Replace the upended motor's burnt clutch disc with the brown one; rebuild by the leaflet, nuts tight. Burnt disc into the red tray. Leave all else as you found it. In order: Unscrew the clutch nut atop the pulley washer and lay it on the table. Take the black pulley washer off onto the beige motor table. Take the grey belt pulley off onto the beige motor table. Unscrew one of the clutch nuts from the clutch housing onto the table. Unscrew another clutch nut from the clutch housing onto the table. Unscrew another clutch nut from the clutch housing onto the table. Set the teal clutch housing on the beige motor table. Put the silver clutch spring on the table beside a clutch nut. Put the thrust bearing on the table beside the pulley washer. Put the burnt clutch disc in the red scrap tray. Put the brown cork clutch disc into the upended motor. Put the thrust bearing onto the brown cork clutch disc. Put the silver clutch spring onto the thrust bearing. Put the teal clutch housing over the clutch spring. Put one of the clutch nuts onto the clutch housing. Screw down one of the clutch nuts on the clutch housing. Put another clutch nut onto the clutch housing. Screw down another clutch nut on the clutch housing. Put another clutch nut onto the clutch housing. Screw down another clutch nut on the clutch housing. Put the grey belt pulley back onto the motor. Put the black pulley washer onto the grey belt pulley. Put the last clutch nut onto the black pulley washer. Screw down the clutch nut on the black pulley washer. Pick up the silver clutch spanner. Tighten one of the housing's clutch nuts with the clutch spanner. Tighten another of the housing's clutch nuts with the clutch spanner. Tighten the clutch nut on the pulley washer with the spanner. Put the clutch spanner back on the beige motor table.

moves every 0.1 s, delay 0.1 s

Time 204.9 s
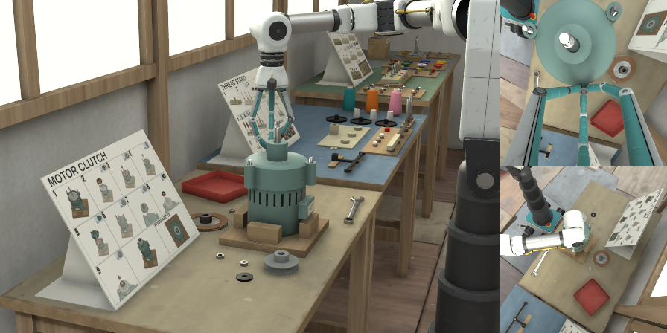C517 R513623687500600500410500544012t500488699i512507699m489506699e593545724

R500499499500478500500
hold
hold
hold
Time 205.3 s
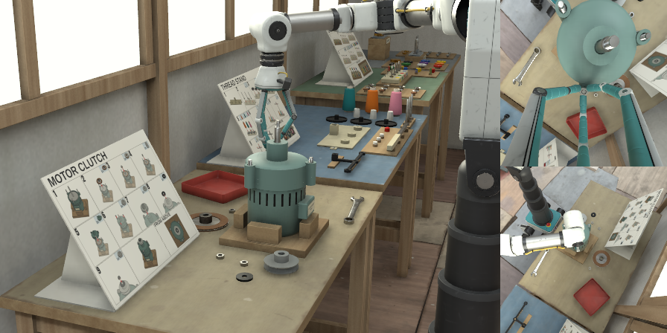C517 R513623687500600500400500508012t500488699i511507699m489505699e593544724

R500499499500503500500t500509497i491494496m511494496
R500498499500506500500t500503499i497498499m504498499
R501498499500515500500t500499500i500501500m499500500
R501499499500525500500t500499500i501501500m499500500
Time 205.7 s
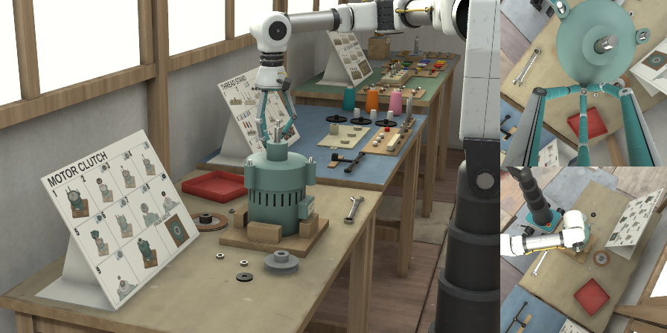C517 R513623687500600500401500510013t500488700i512507699m489506699e593544724

R501499499500541500500t500499500i501502500m498501500
R501499498501553500500t500498500i502501500m498501500
R500499498501560500500t500494500i504503500m495503500
R500499498500562500500i504502500e500500500
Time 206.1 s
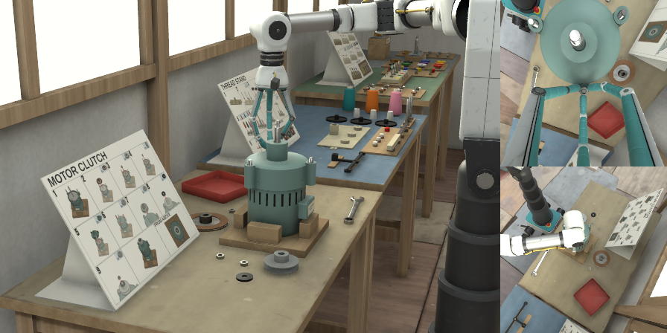C517 R513623687500600500414500552018t500485700i514508699m487507700e593545724

R501499499500563500500
R501499499500564500500i501500500
R501499499500564500500m500501500
R501499498500564500500i499500500
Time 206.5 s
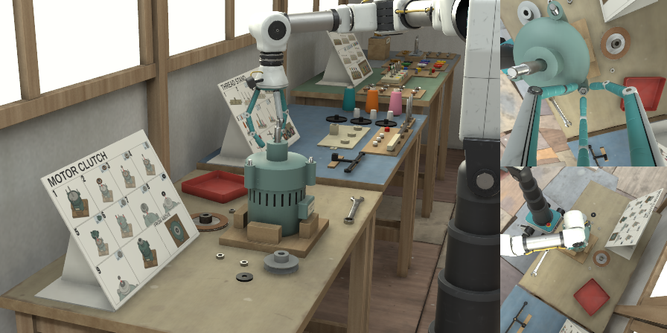C517 R513623687501600500474500597028t500480700i518510699m482509700e593545724

R501499499500563500500
R501499499501563500500
R501499499501564500500e503501501
R501499498500564500500
